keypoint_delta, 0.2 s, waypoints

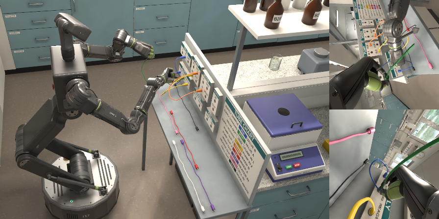R 171 1261 1743, 93 26 28, -29 1 96, 0, tips 15 37 124, 16 56 125, 6 43 74, -10 40 66, -21 39 59. L 2 1120 1761, 56 60 57, -71 -1 71, 2, tips 14 -34 125, 17 -57 126, 6 -45 63, -10 -43 56, -22 -42 51. Base. Camera 1373, 5 66 75, 100 -7 0

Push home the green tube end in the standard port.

R507501500499500500499500500t500508498i501494499m500500498r500500498l500500498 L500500500503500497497500503t502486496i502516494m500500500r500501500l500500500 B500500500
